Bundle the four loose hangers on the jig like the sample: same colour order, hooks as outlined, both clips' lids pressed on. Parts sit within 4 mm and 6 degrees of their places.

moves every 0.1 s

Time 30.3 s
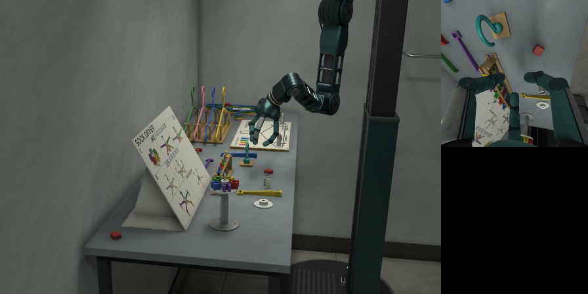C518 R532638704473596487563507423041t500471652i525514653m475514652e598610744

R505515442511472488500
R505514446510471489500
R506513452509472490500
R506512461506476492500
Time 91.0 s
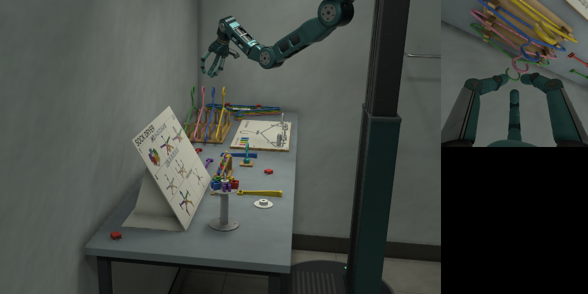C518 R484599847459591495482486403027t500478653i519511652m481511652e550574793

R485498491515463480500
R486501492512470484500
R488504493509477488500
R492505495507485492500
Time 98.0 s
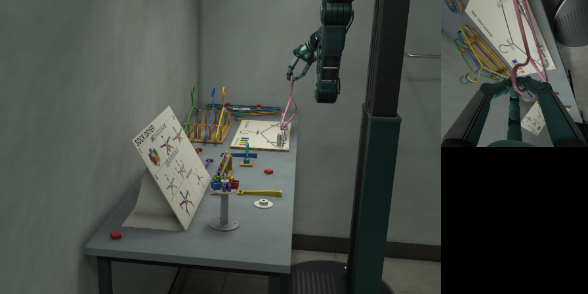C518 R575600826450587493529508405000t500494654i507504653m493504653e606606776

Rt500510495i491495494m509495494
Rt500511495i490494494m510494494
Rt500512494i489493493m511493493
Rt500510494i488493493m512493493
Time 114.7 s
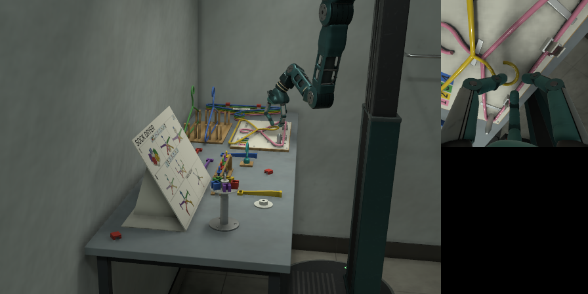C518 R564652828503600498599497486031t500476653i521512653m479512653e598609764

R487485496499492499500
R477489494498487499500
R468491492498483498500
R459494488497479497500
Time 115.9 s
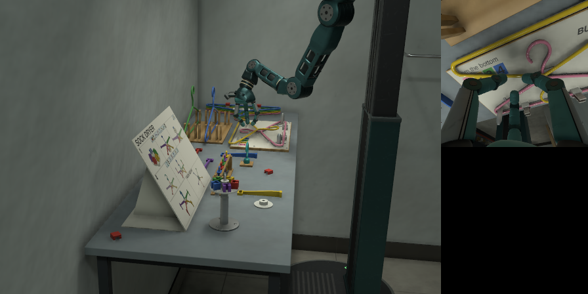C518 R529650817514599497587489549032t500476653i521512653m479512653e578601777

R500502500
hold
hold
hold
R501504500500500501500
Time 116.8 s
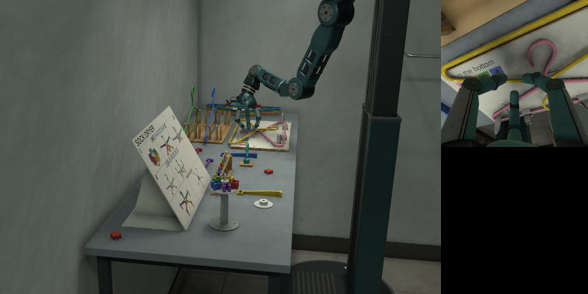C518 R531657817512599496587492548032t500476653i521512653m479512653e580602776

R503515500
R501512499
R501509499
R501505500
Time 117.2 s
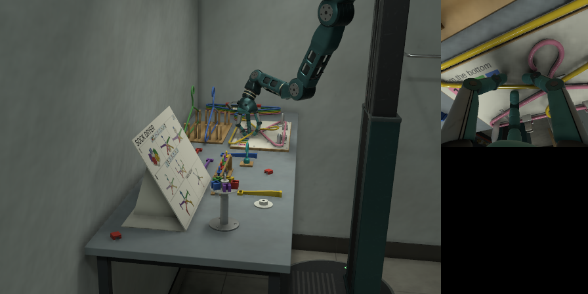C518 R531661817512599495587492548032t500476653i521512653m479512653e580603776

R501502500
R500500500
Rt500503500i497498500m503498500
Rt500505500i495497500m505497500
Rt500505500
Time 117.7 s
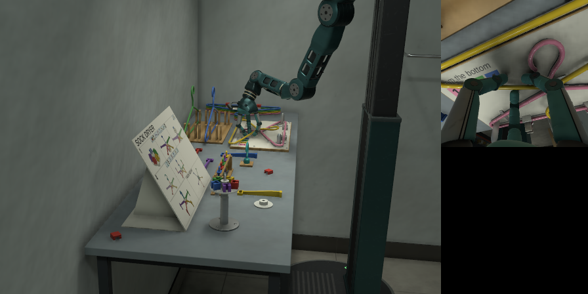C518 R531662817511599496587492548027t500478653i519511653m481511653e581603776

Rt500505500i495497500m505497500
Rt500505500i495497500m505497500
Rt500505498i494497497m506497497
Rt500502500i498499500m502499500
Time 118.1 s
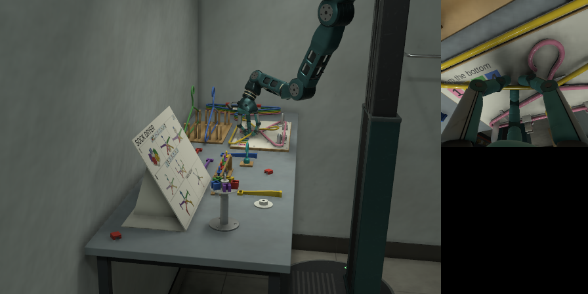C518 R531662817511599496587492548016t500484653i514508653m486508653e581603776

Rt500504498i494496497m507496497
Rt500509496i488493494m514492493
Rt500515492i481489488m521488487
Rt500511494i484491490m518489488
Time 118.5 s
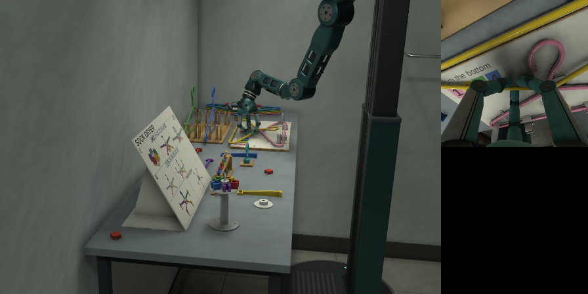C518 R531662817511599496587492548010t500488651i510506651m486508653e581603776

Rt500508496i488493493m516491491
Rt500505498i491495495m515492492
Rt500504498i492495495m514492492
Ri492496495
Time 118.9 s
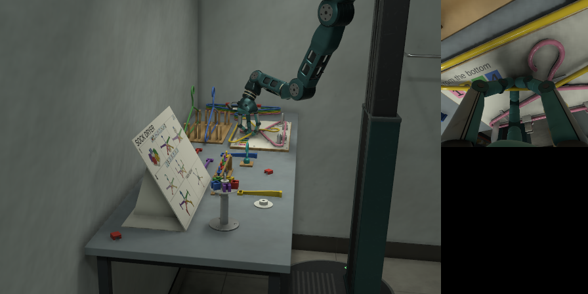C518 R531662817511599496587492548008t500490650i509505650m486508653e581603776

R500499500t500503499i494497497m512493494
R500494500t500502499i495497497m511494494
R500488500500501500500
R500480499t500502499i496498497m510494495
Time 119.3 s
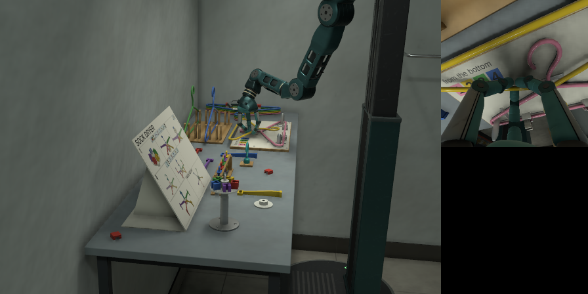C518 R531659817511599496587492548009t500489650i509505651m486508653e581603776

R500474499t500501499m509495495
R499478499
R500484500t500502499i495497497m511494495
R500492500t500505498i492495496m514492493
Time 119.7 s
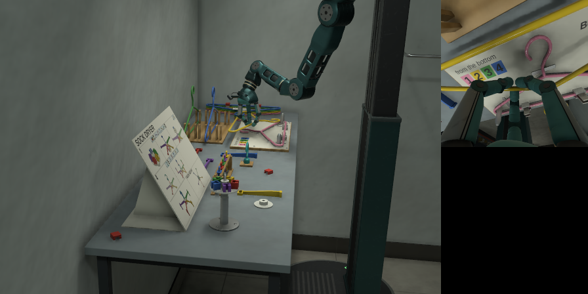C518 R531650817511599496587492548009t500489650i509505650m486508653e580602776

Rt500508496i488493493m518490490
Rt500508496
R500500500500501500500t500506497i490494494m517490491
Rt500504498i492495495m515491492
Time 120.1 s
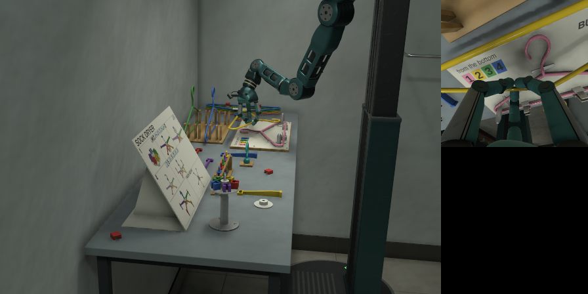C518 R531649817511599495588492547007t500490649i508505650m486508653e580602777

Rt500503498i493496495m514492492
Rt500503499i494496496m513492493
Rt500502499i495497497m512493494
R500499500500499500500i494496496m513492493
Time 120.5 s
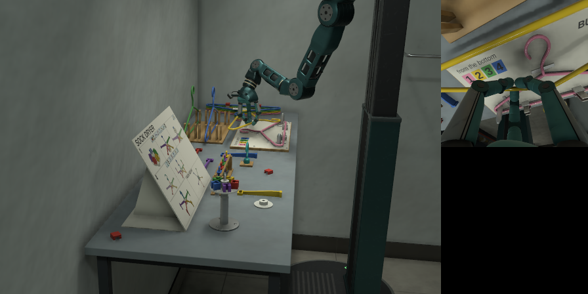C518 R531649817511599495588492547008t500490650i508505650m485508653e580602776

R500497501502497500500
R500495504506495501500i494497497m512493494
R501490507511491502500
R501485509515486502500
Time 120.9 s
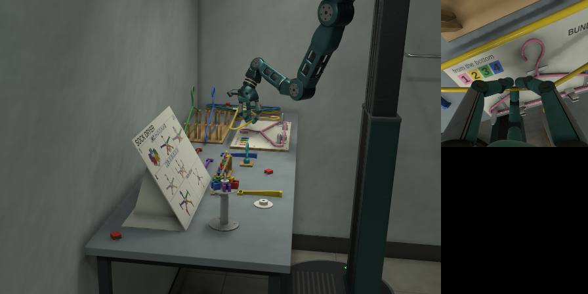C518 R531648819510599502585490551008t500490650i508505650m485508653e581603775

R501481512519483502500
R501479513521482502500t500502499i495497497
R502478513522482501500m511493494
R503478514522482501500
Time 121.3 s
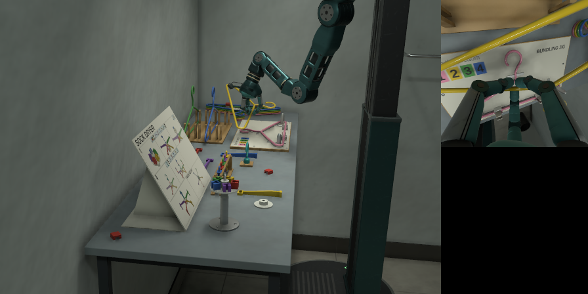C518 R532639825503595532570475567008t500490650i509505650m485508653e583605770

R503478515523480500500
R504478514523479498500
R505478515523477496500
R505480515523476493500
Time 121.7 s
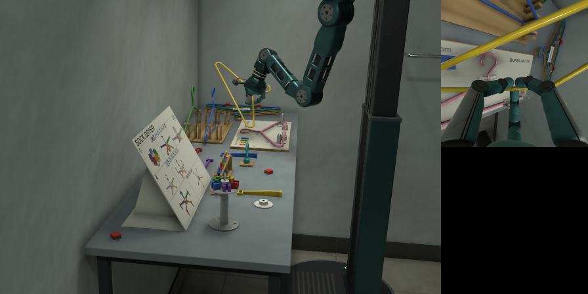C518 R533628833486576564544447572008t500490650i509505650m485508653e587607765

R506483515523474490500
R507486514522472488500
R508491513520471486500
R508497512517471483500
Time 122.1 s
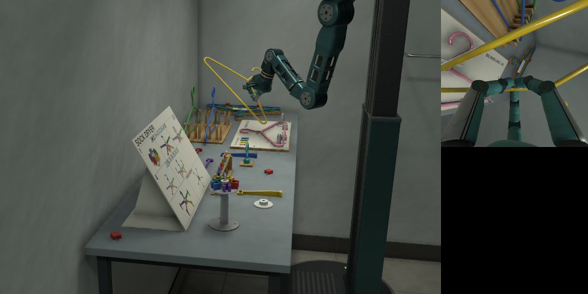C518 R536621839468556576504421561008t500490650i509505650m485508653e591609762

R510503511514471481500
R511509510511470479500
R511514510508470477500
R512517509505471476500
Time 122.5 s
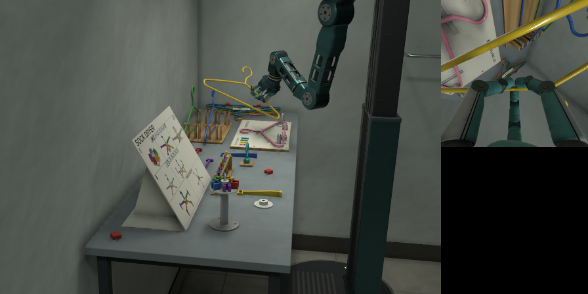C518 R539624843453555569462417541008t500490650i509505650m485508653e592609763

R513520508502471476500
R512521507499470476500
R512521507497471476500
R512521505496472476500
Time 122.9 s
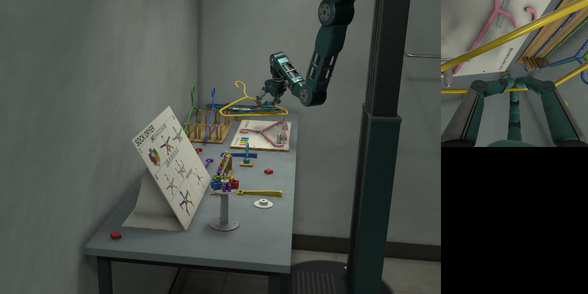C518 R545634847450574545420441509008t500490650i509505650m485508653e590607769

R512519504494472477500
R511516502493473478500
R511514501493474478500
R510512500492475479500
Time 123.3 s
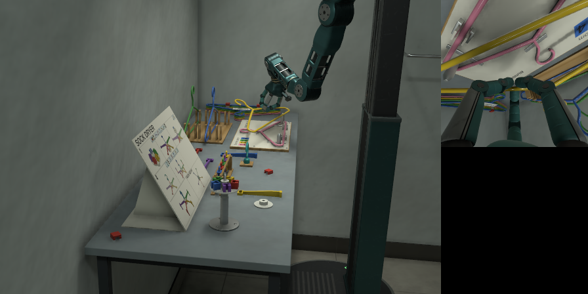C518 R551642847465592518408470477008t500490650i509505650m485508653e586603777

R509510500492477481500
R508510500493481484500
R506509500495487489500
R503506500497492493500
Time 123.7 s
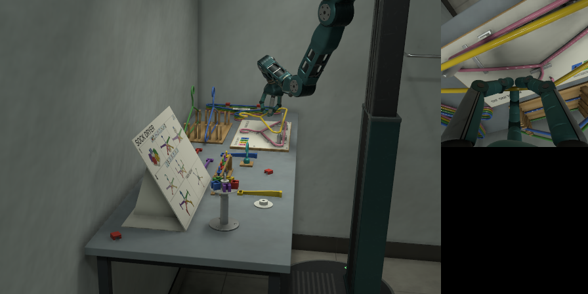C518 R555647847485599501413487453008t500490650i509505650m485508653e582600782

R501503499
hold
R501500499500500500500
hold
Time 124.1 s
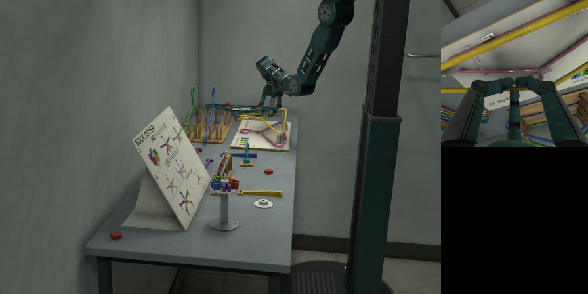C518 R556648847488599499414489450008t500490650i509505650m485508653e581600782

R500500500
hold
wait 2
R499504499499501499500
R499509498498501497500
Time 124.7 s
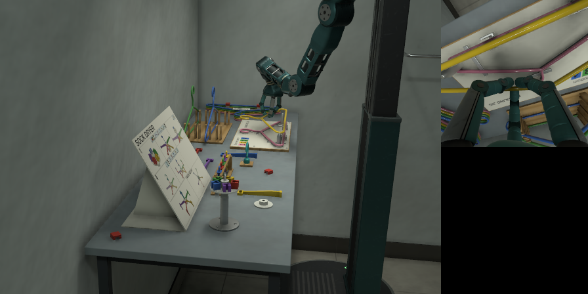C518 R556649847489599499414490451008t500490650i509505650m485508653e581600783

R499514499
R498516500
R498515500
R499513499
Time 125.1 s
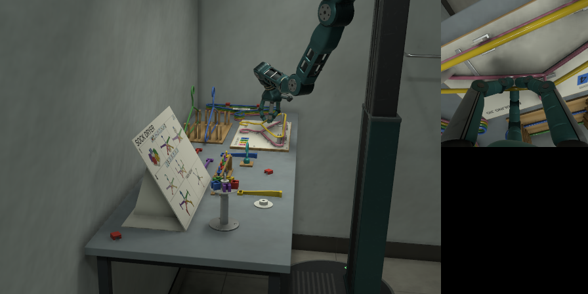C518 R555655846491600498413491451008t500490650i509505650m485508653e580599783

R499512499
R499512500
R499508500
hold
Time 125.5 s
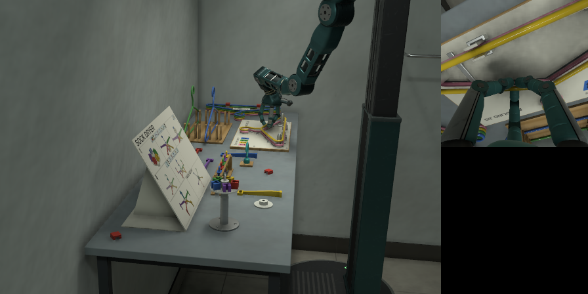C518 R555660846491600498413491451008t500490650i509505650m485508653e580600783

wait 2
Rt500501499i496498497m511494494
Rt500496501i502501500m504498497
Rt500489502i509505502m497502499
Rt500488503i511506503m494503500
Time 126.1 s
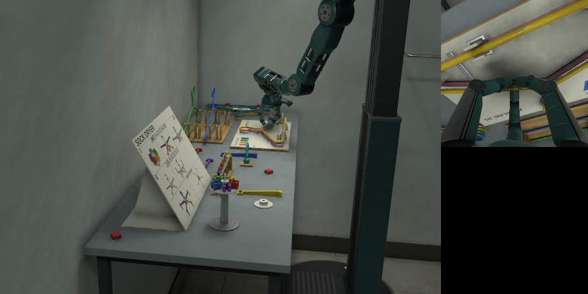C518 R555660846491600498413491451017t500483651i513507651m484509652e580600783

Rt500489502i512507502m494503500
Rt500495501
Rt500499500i503502500m499501500
Ri499500500
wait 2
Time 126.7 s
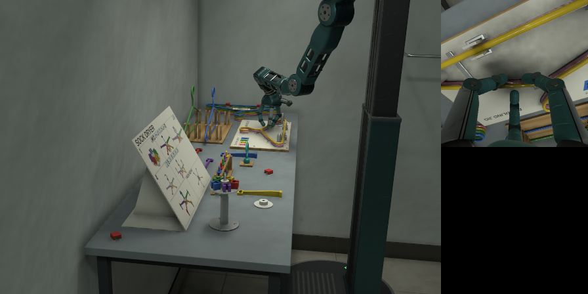C518 R555660846491600498413491451031t500477652i521512652m480512652e580600783

R500494500
R501486501
R501480502501502501500
R499479503501504503500
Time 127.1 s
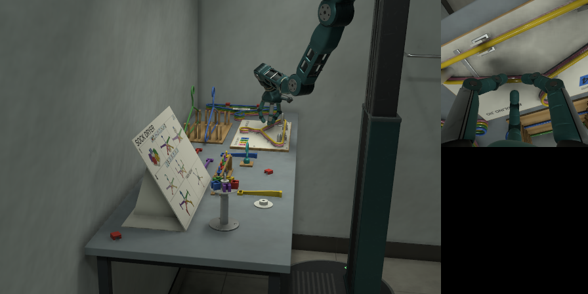C518 R555654847490599499413491452030t500477652i520512652m480512652e580600783

R494483505502508506500
R488487509504514509500
R480488513505520513500
R473486517506526517500
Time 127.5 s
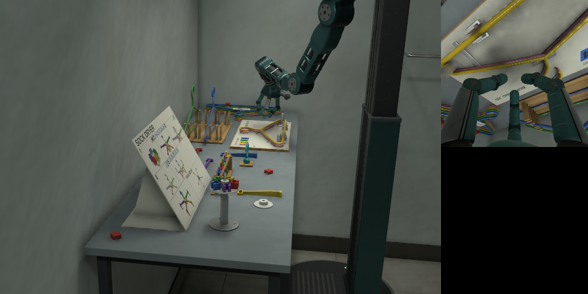C518 R550648851477597507407481470030t500477652i520512652m480512652e580598785

R467484521506533521500
R461480525506538524500
R459477525504541525500
R458474524503543526500
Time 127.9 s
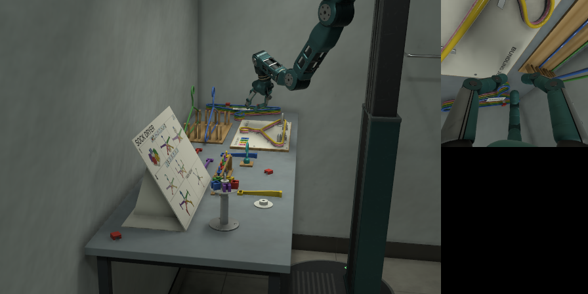C518 R533639861458584534415450518030t500477652i520512652m480512652e576594790

R459473520500544526500
R461473516497544525500
R464473512494544524500
R466473508492544523500
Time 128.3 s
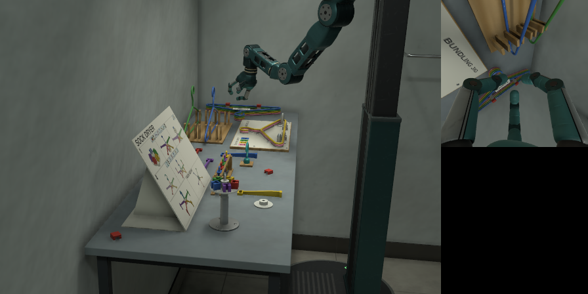C518 R515627869461570560466429562030t500477652i520512652m480512652e569589793

R468474503490544523500
R469475498487544522500
R471477493485544521500
R472478488483544520500
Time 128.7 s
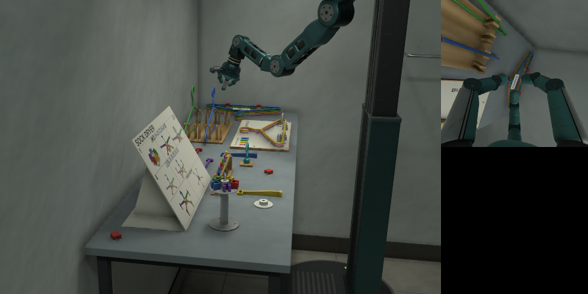C518 R502616869482573566535442573030t500477652i520512652m480512652e561581796

R471479483481544520500
R470479479479544520500
R468480475478543520500
R465481472477542519500
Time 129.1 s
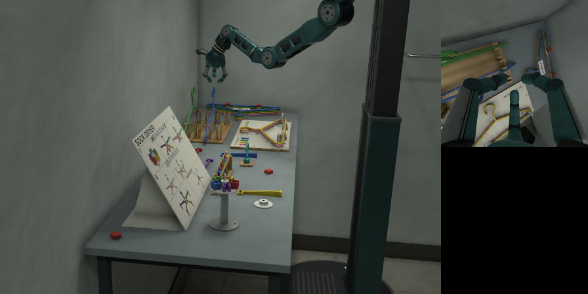C518 R489607860497588548588479543030t500477652i520512652m480512652e552573796

R464484471477537518500
R466486472479531516500
R470490476483524513500
R475495480487517510500
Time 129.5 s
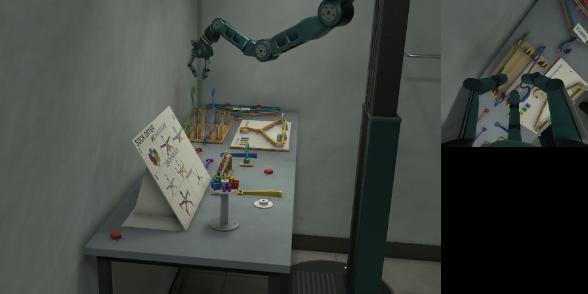C518 R474601847492598521600508498030t500477652i520512652m480512652e545566795

R483500487491511506500
R489502492495507504500
R495502497498503502500
R499501499
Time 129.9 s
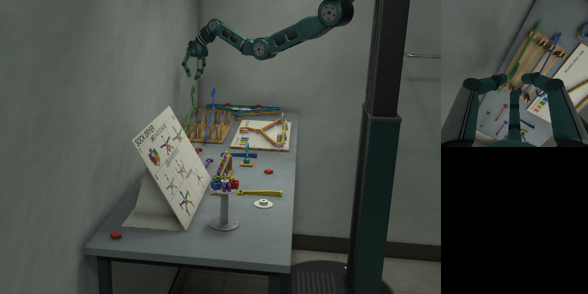C518 R468602843488598513598514485030t500477652i520512652m480512652e543565794

hold
hold
hold
R499506501501500500500
R498512501502500500500
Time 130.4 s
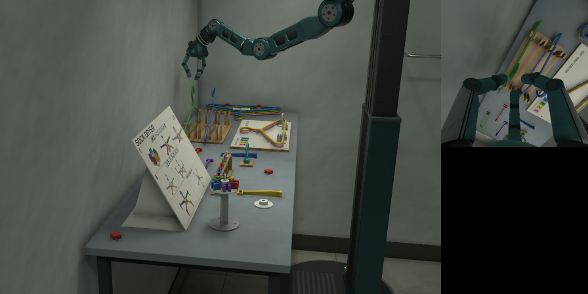C518 R468603843488598513598514486030t500477652i520512652m480512652e543565794

R498519501503500499500
R497522502503500499500
R497522503502499500500
R498519503
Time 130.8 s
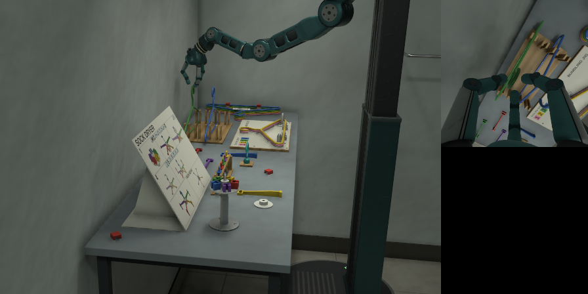C518 R467611844489598517598514487030t500477652i520511652m480512652e543566793

R499517503501500500500
R498513502t500503500i498499500m502499500
R498507501t500505500i496498500m504498500
R499503500
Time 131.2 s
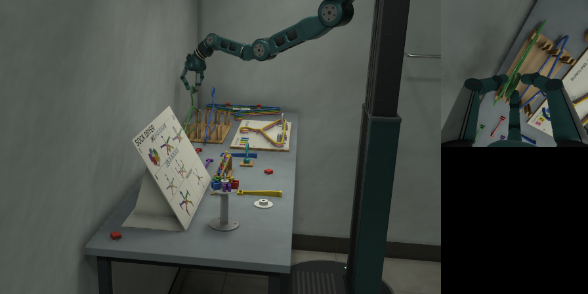C518 R466617845489598517598514487028t500478652i519511652m481511652e543565793

Rt500505500i496498500m504498500
R500501500t500505500i496498500m504498500
R500502501t500505500i496497500m504498500
R500502501t500505500i495497500m504498500
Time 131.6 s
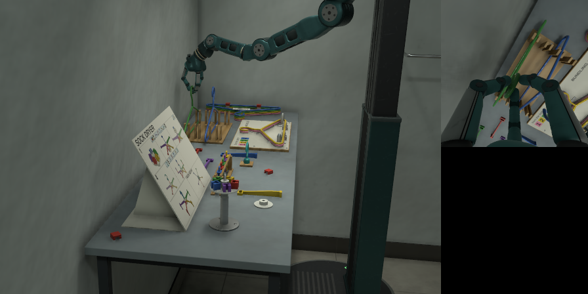C518 R466618846489598518598514487016t500485652i515509653m486508652e543565793

R499502500t500505500i495497500m504498500
R499503500t500505500i495497500m504498500
Rt500499500i494497499m504497500
R498502500t500499500i493496499m505497500
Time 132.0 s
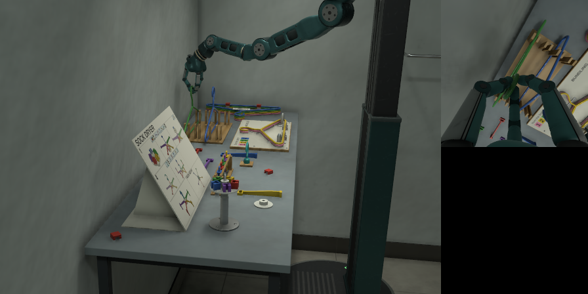C518 R467618846489598518598514487009t500488653i513507654m490506653e543565793

Ri493496499m505497500
Ri492496499m505497500
Rt500503499i495497497m502499499
Rt500506497i491495494m505497496
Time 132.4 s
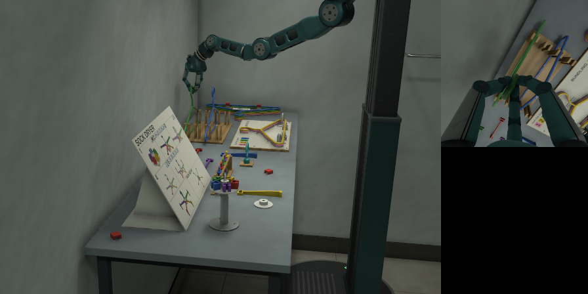C518 R467618846489598518598514487004t500487653i511506655m495503653e543565793

Rt500510495i487492491m508496494
Ri485491491m509495494
R497500499m507496495
R497494499499500501500i486492492
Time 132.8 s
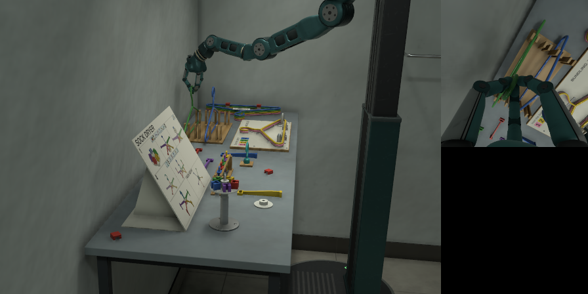C518 R467619846489598518598513486001t500488652i510506654m498501650e543565793

R497487499
R497475500
R497464501
R498458502501500500500
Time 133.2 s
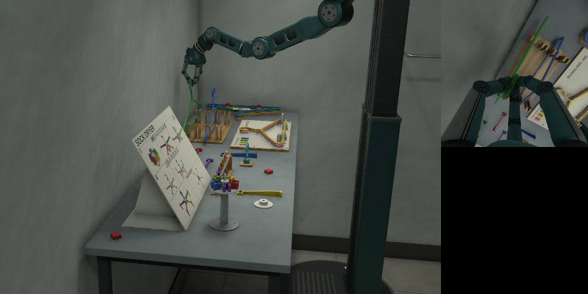C518 R466608846489598517598513486000t500488653i510506653m498501650e542564793

R500456501501500498500
R504451500500500495500
R508444499498501494500
R515441498495501492500
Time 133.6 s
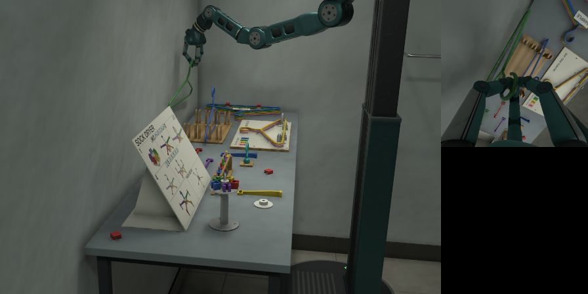C518 R469585845496599516599506485000t500490652i508505653m497502650e538554796

R522444496493501490500
R528447496491501489500t500498501i495497500m499500503
R533450496491501490500t500502499i495497497m500500501
R535458498492501492500t500505497i491495494m504498497
